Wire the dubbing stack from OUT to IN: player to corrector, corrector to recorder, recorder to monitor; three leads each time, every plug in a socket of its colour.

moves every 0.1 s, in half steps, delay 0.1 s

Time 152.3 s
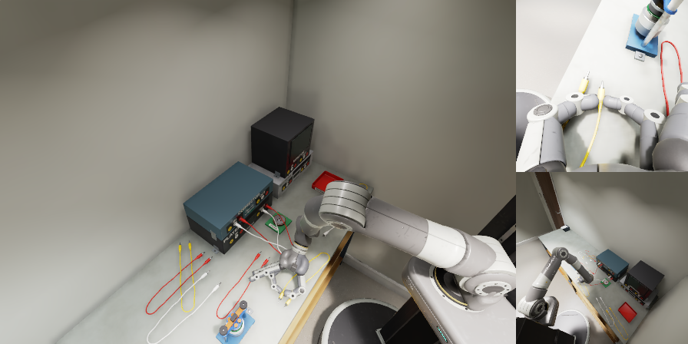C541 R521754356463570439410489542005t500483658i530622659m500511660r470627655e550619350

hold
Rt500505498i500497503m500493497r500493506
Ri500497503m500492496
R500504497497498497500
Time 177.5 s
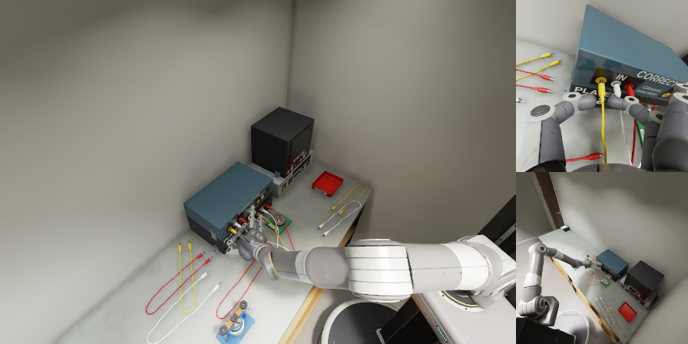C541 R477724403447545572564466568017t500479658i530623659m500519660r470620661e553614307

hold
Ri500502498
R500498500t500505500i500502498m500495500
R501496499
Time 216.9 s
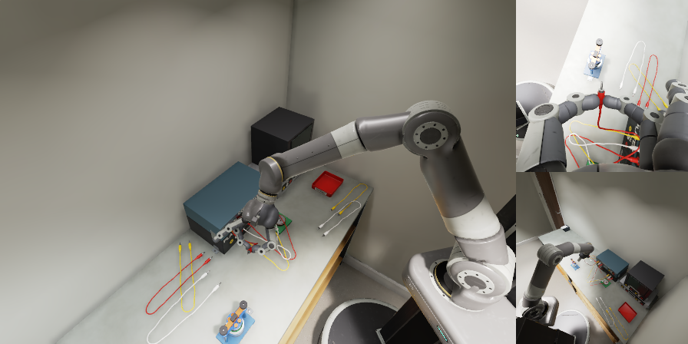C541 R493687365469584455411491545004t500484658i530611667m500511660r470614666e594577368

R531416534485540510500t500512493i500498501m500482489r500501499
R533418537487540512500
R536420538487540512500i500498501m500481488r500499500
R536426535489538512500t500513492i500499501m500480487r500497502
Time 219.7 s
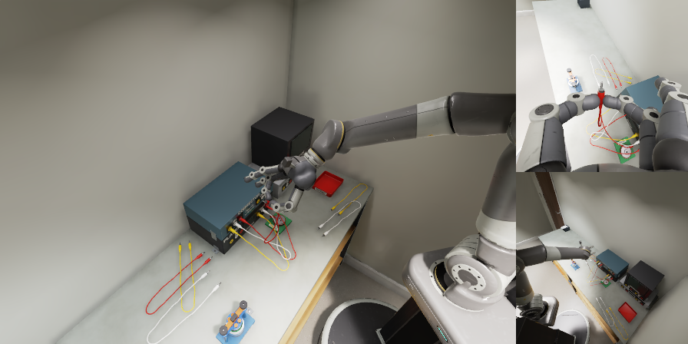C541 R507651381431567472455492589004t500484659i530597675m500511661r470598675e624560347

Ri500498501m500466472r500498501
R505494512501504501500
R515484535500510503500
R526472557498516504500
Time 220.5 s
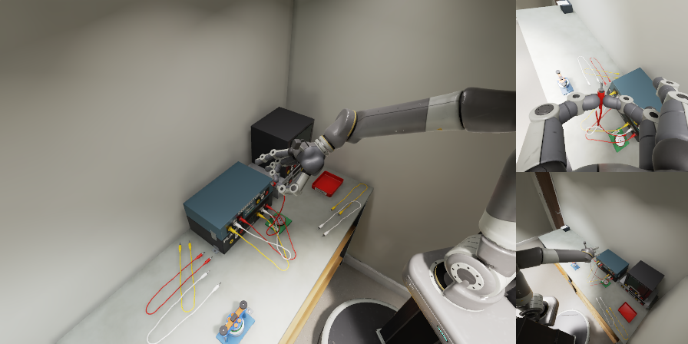C541 R515643398423562483472491596003t500484659i530595676m500511661r470596676e629559343

R531462574498522507500
R530462575498524507500
R528462574500524508500
R528458574500526508500
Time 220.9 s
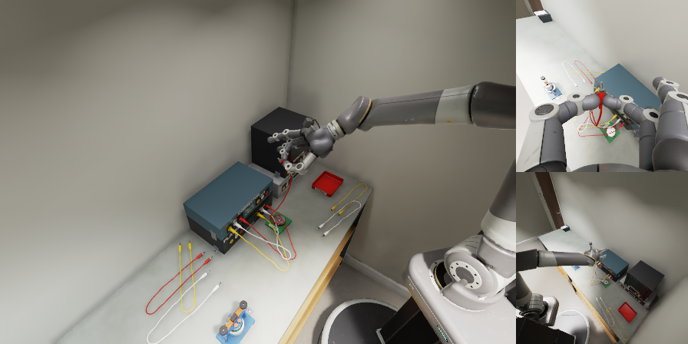C541 R521634415419558496490492599003t500484659i530595676m500511661r470596676e631558342

R524456572500526508500
R520452571502528509500
R513448569502532509500
R509440561502532509500
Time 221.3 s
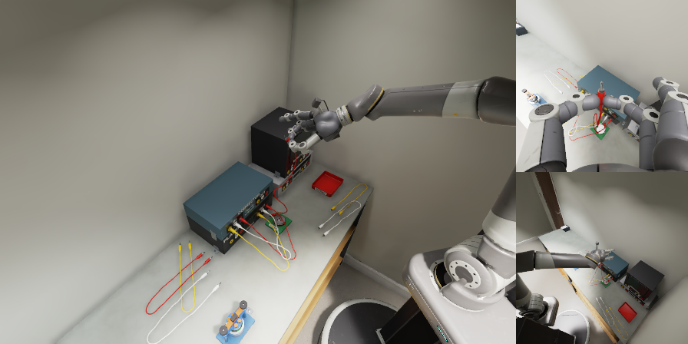C541 R526626429416553511507492599003t500484659i530595676m500511661r470596676e632558341

R507432553504528510500
R506424543504524510500
R505418530502520509500
R506412519504514507500
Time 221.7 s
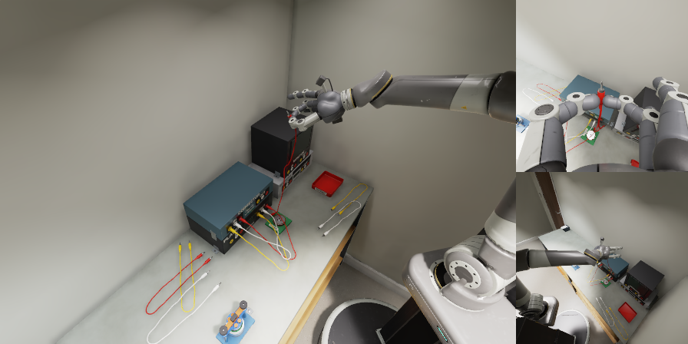C541 R528611442417547529529492595003t500484659i530595676m500511661r470596676e634558338

R505410509502510506500
R511412509502508506500
R522418515502506506500
R541434525503504503500
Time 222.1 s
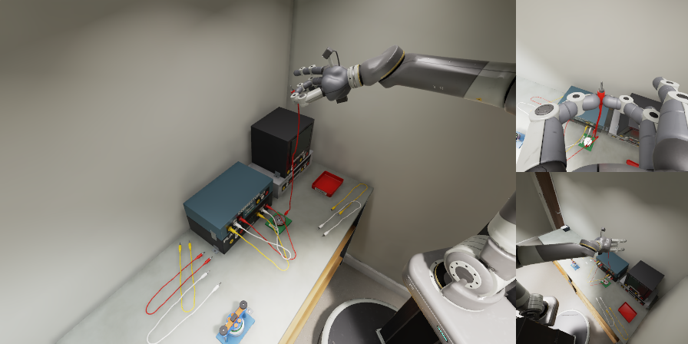C541 R529592445418543537537492592003t500484659i530595676m500511661r470596676e636557334

R560458535501502501500
R573482542
R577504544
R567528539
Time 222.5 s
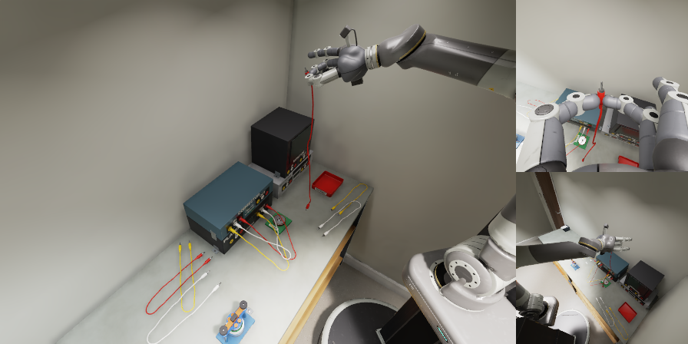C541 R544582454418541539539491591003t500484659i530595676m500511661r470596676e637557335

R551554527499498499500
R533576513499496496500
R520586504498496494500
R510588494498494494500
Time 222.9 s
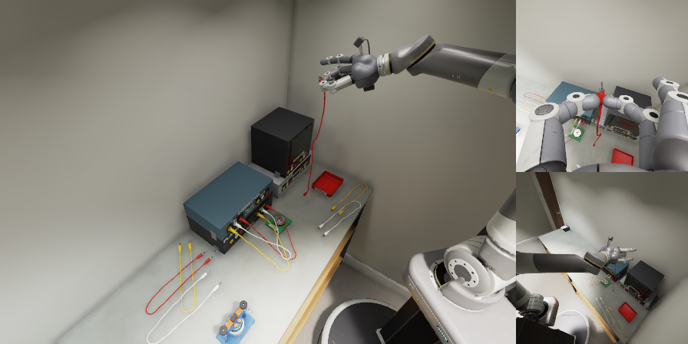C541 R553592459418542538538491592003t500484659i530595676m500511661r470596676e637557337

R505588482498492494500
R503584470496490493500
R500578457496486490500
R497572449498484489500
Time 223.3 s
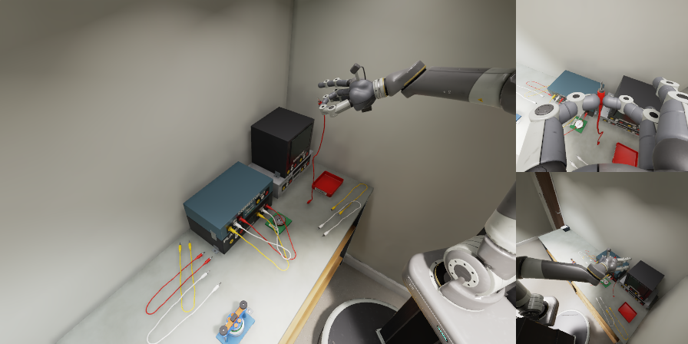C541 R555614454417547531531491595003t500484659i530595676m500511661r470596676e636558339

R496568442496484487500
R494564439496482487500
R491560436496480487500
R488556436496480487500
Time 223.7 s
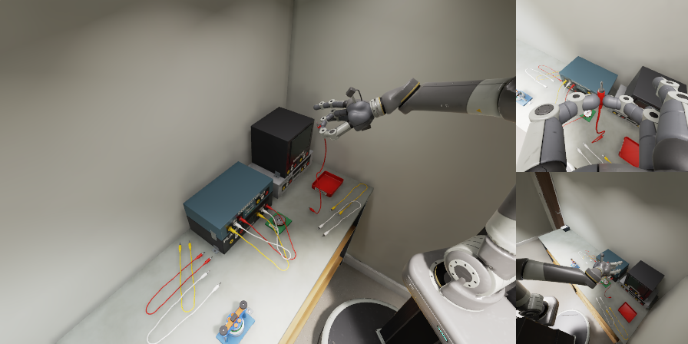C541 R554629441419555520517491598003t500484659i530595676m500511661r470596676e637557338

R487552437498480486500
R487542447499484487500
R491532460499488490500
R496520474499492493500
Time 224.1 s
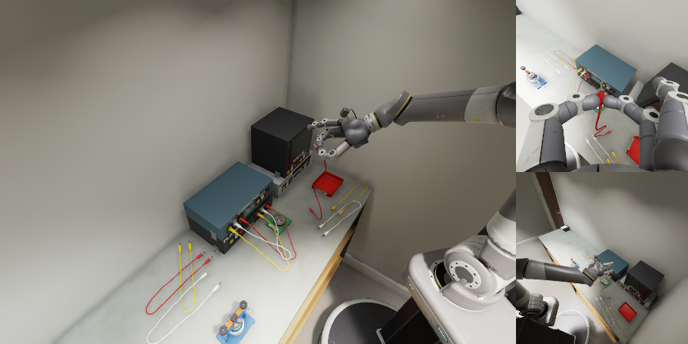C541 R552638429422562510505491599003t500484659i530595676m500511661r470596676e637557336

hold
R499500499
hold
hold
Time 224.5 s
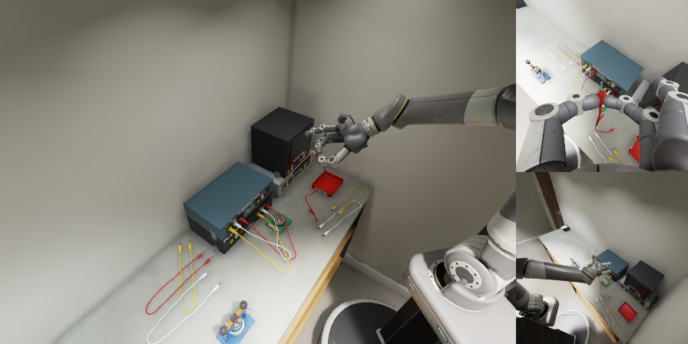C541 R551641425423564507501491600003t500484659i530595676m500511661r470596676e637557336

hold
hold
hold
hold
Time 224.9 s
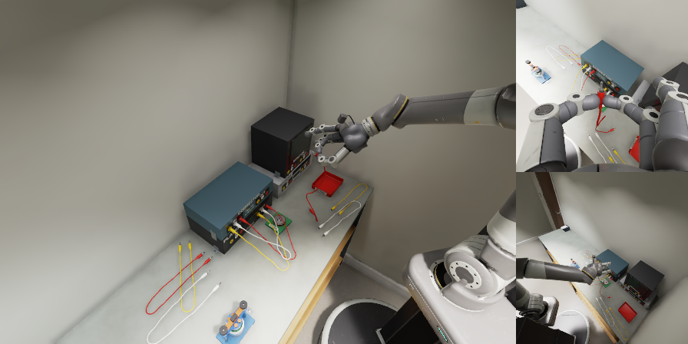C541 R551641425423564507501491600003t500484659i530595676m500511661r470596676e637557336

hold
hold
R483512481500494497500
R464524462499488493500
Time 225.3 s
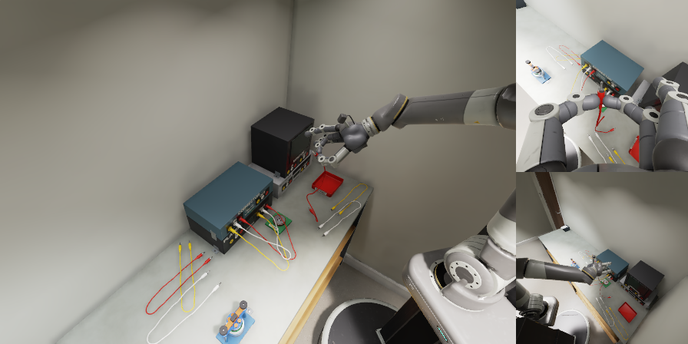C541 R551641425424564506501491600003t500484659i530595676m500511661r470596676e636557336

R448536445499484490500
R440544433501482489500
R439550428502480487500
R440554427504478486500
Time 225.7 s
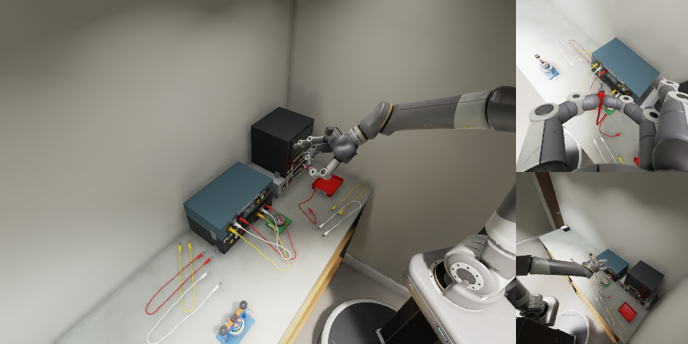C541 R541649414428569498489492599003t500484659i530595676m500511661r470596676e634558338

R446558427504478486500
R450560426504478486500
R455562425504478486500
R458566425505476485500
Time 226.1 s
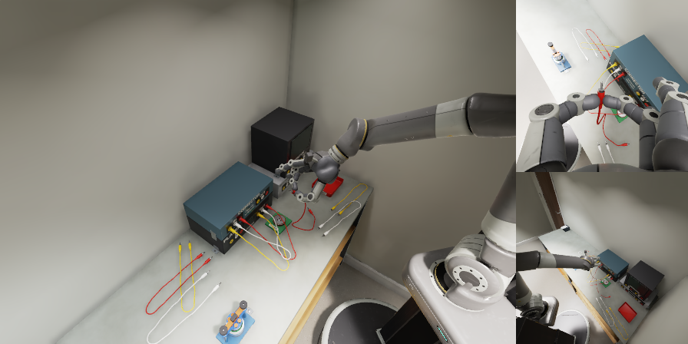C541 R529662398437576488472491596003t500484659i530595676m500511661r470596676e629558342

R465570427506476486500
R469572429506478486500
R473574430508478485500
R474578432509478486500
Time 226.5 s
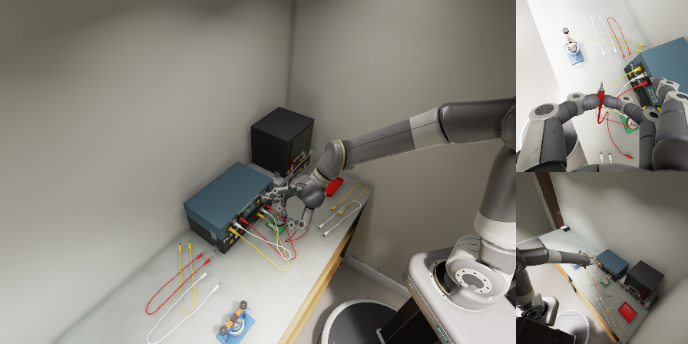C541 R520679379450584481452491587003t500484659i530595676m500511661r470596676e618561348

R477582435509480486500
R480586438511482485500
R481588442512482487500
R483592445512482487500
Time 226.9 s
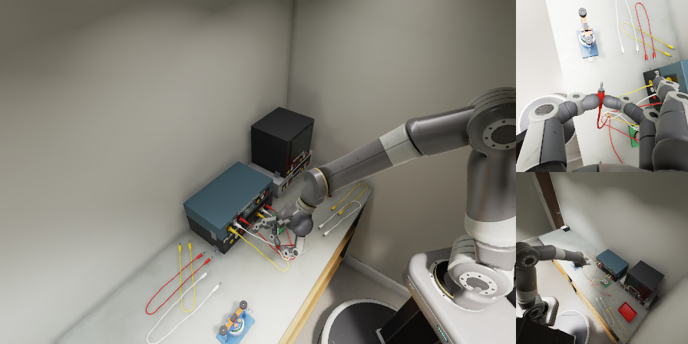C541 R515698365463591481438491578003t500484659i530595676m500511661r470596676e603566352

R489596451512484487500
R491598454512486487500
R494598463512488489500
R493600468513490491500
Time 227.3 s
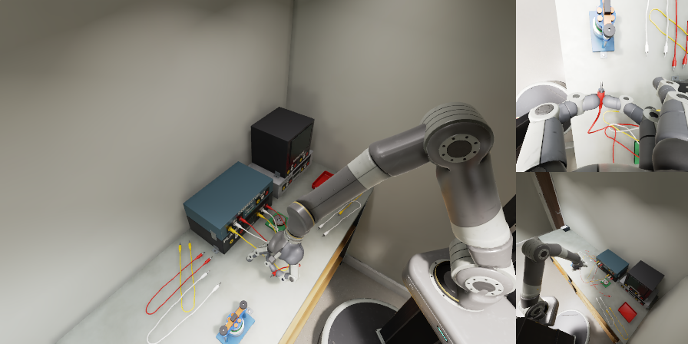C541 R513717356474595484429492570003t500484659i530595676m500511661r470596676e590573352

R496604477512492492500
R498604483512492492500
R502594490510494494500
R502580496507496496500
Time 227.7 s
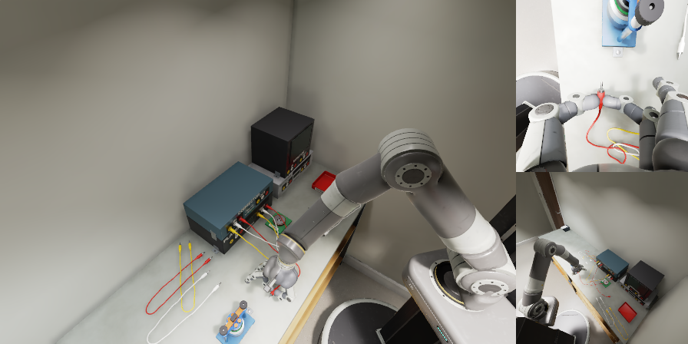C541 R512740350481598491424491564003t500484659i530595676m500511661r470596676e572586348

R501560499504498499500
R501540501504498499500
R501518501
R501508499
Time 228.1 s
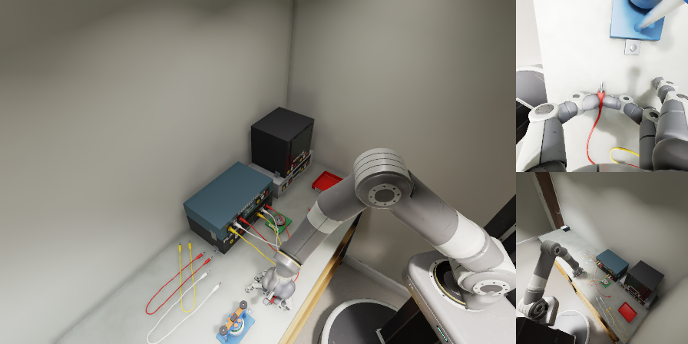C541 R512754350484599495422490562003t500484659i530595676m500511661r470597675e563595346

hold
hold
R499500501500500500500
hold
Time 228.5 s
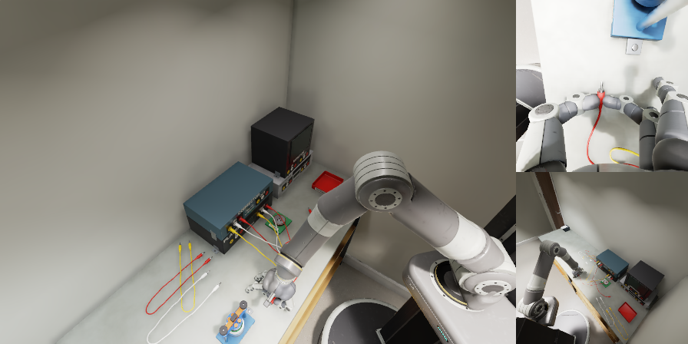C541 R512754350483598497422488562003t500484659i530595676m500511661r470598675e563595344

hold
hold
R500500500500500500500
hold
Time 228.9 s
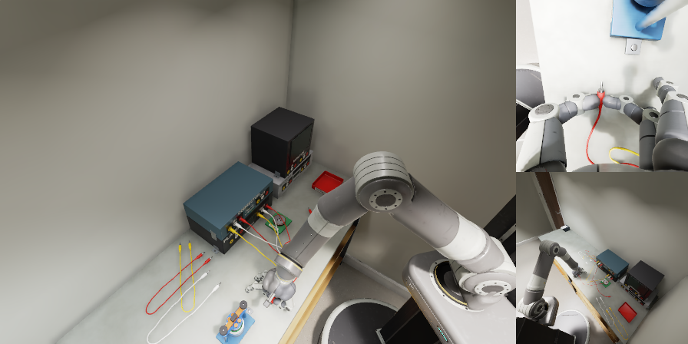C541 R512754350483598497422488562003t500484659i530595676m500511661r470597676e563595345

hold
hold
hold
Rt500512492m500481488
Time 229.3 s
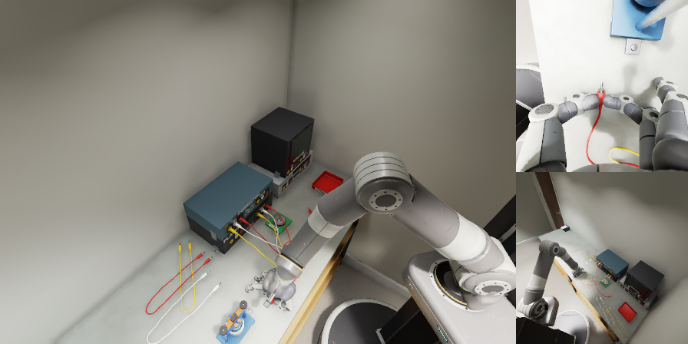C541 R512754350482598498422487561003t500484659i530595676m500511661r470597676e563595344

Rt500499500m500499500r500499500
Rt500498500m500501500r500499500
Rt500497500m500503500r500501500
Rt500496500m500504500r500500501
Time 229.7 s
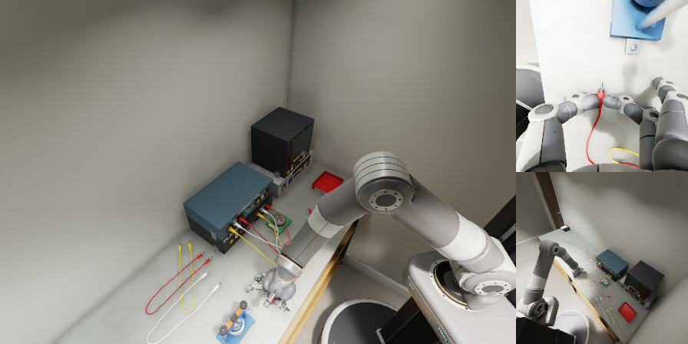C541 R512754350482598498422487561004t500483659i530595676m500511661r470597675e563595344

Rt500493500i500509496m500509500r500506497
Ri500519490m500508499r500514491
Rt500497499i500520488m500505499r500517489
Ri500516489r500517488
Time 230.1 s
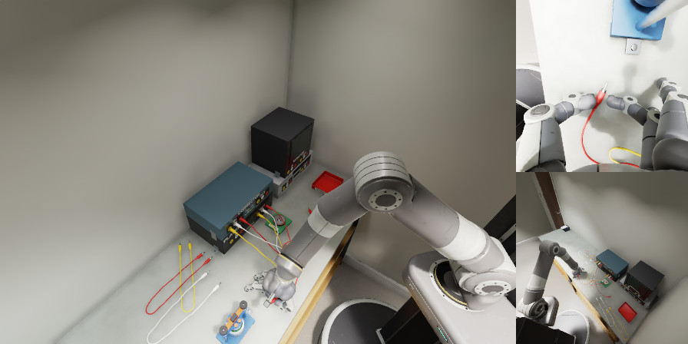C541 R512754350482598498422488562019t500477659i530608670m500520660r470606670e563595344

Ri500512491r500513491
Ri500509493r500509493
Rr500505496
R500500500499500499500i500502498r500503497
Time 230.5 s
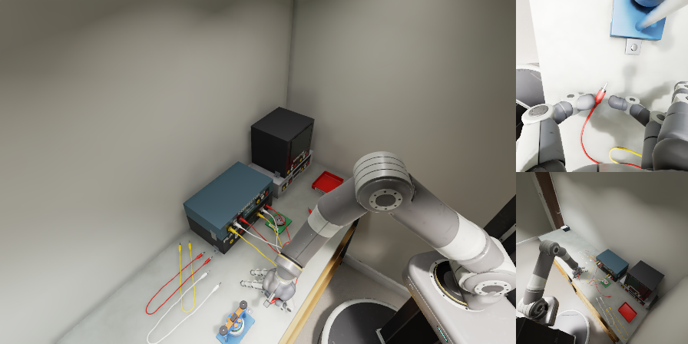C541 R512754350483598497422488562020t500477658i530622659m500520660r470622660e563595344

R501500499496500498500
R504494502490500501500
R507480505485498508500
R508468509482498513500
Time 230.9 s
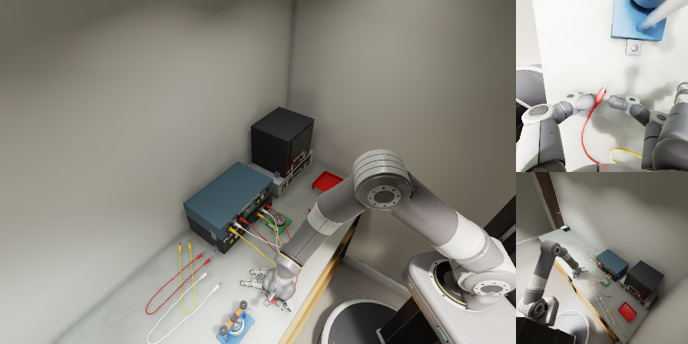C541 R513753350482598493422490562020t500477658i530624657m500520660r470624657e566594353

R508472509482496513500e551492605
R508482509482496513500e551504605
R507488507481496514500e553516608
R508488509481496514500e559524608
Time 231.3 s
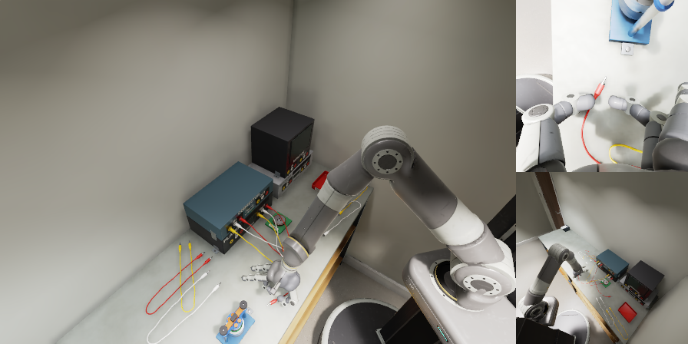C541 R514748351473594480421490561020t500477658i530624657m500520660r470625657e576594375

R509486510479498513500e562528606
R511488509478496514500e569538607
R512490511478496517500
R511492512476496518500
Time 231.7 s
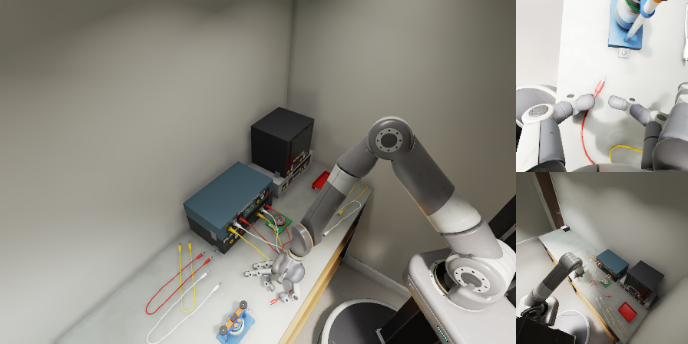C541 R515745353465588468421491560020t500477658i530624657m500520660r470625657e586599391

R511490512475496517500
R511492512475496517500e578566578
R511492512478496517500e574564565
R507496507484498512500e546544539
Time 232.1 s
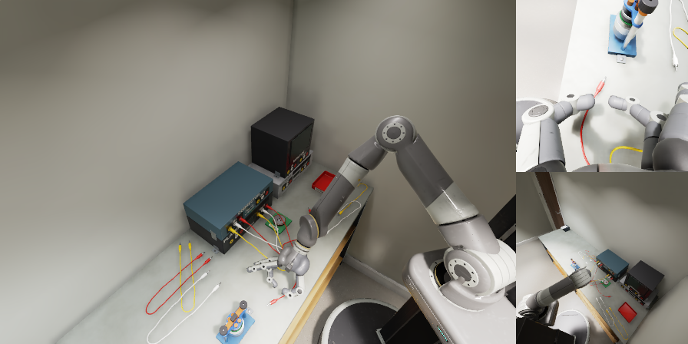C541 R518743355456576453420491559020t500477658i530624657m500520660r470625657e603611410

Re515518514
hold
R499500499
R500496497501502499500
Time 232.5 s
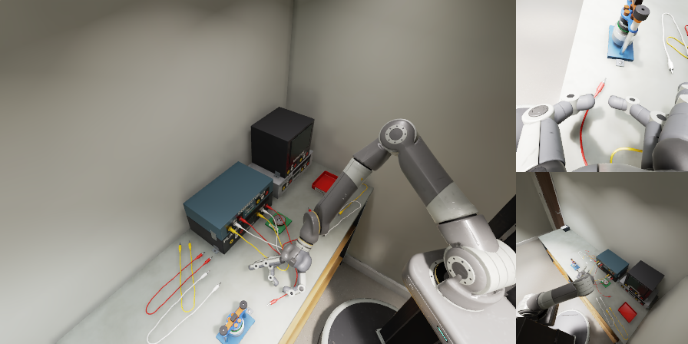C541 R518742356452570447420490559020t500477658i530624657m500520660r470625657e609617415

R500482479506512498500
R498470459510524494500
R497472457515536490500
R495482464516544488500e483482483
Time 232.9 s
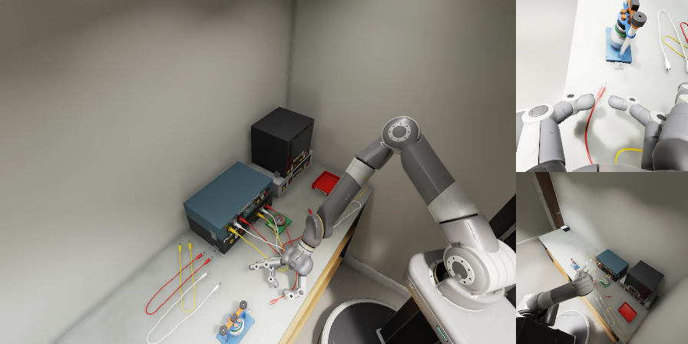C541 R518739352450573454426490566020t500477658i530624657m500520660r470625657e610613414

R502502487506540495500e504526513
R512520511494532508500e548586554
R518528527489524515500e573610564
R514524525489516515500e572598548
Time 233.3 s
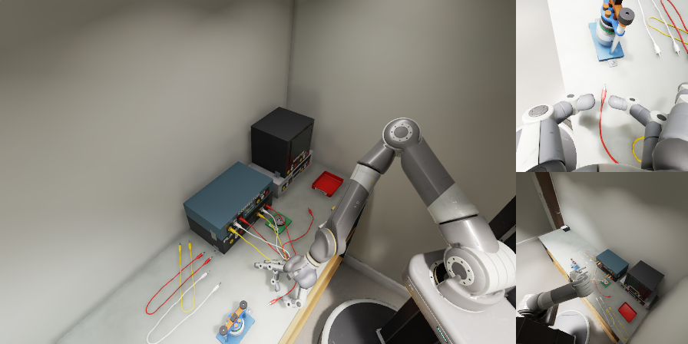C541 R519739350440576474450490586020t500477658i530624657m500520660r470625657e617625421

R508516512492508509500e551566527
R504506504497504505500e528532513
hold
hold
